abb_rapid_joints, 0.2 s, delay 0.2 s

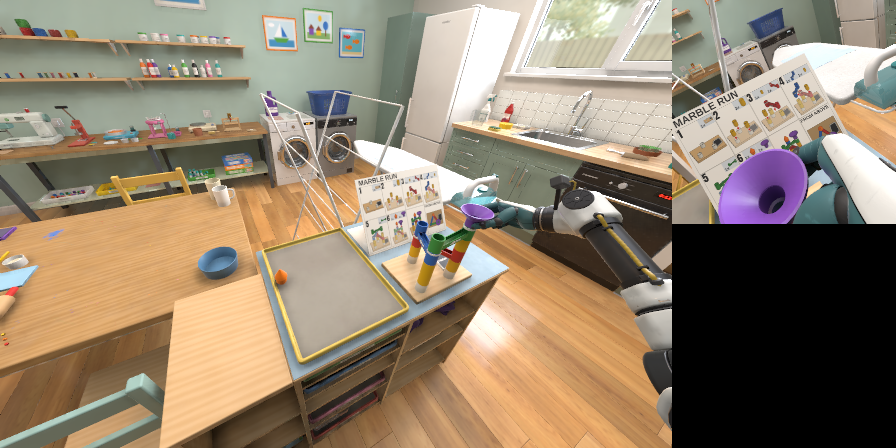R joints 27 73 74 106 -58 28, 532 -556 1050, 36 75 -56, 88 -47 -5, 31, tips 15 22 125, 24 68 125, 6 68 125, -10 43 56, -22 41 51. Torso joints 301. Base. Head -14 31. Camera 113 -28 1417, 79 -21 -58, -25 -97 1
MoveAbsJ [26.6,73.3,74.1,106.3,-58.0,27.7], vmax, fine, tool0;
g_MoveTo 31.2;
Set_thumb [15.3,22.1,124.6];
Set_index [23.6,68.1,125.2];
Set_middle [5.9,68.5,125.2];
Set_ring [-10.0,43.2,55.8];
Set_little [-21.9,41.4,50.7];
Set_torso [300.8];
Set_base [0.0,0.0,0.0];
Set_head [-14.3,31.4];

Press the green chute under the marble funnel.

MoveAbsJ [26.5,73.3,74.2,106.3,-57.9,27.8], vmax, fine, tool0;
g_MoveTo 56.8;
Set_thumb [15.3,9.3,124.6];
Set_index [23.5,83.1,125.3];
Set_middle [5.9,84.3,125.2];
Set_ring [-10.0,40.2,58.8];
Set_little [-20.9,39.4,55.7];
Set_base [0.0,0.2,0.0];
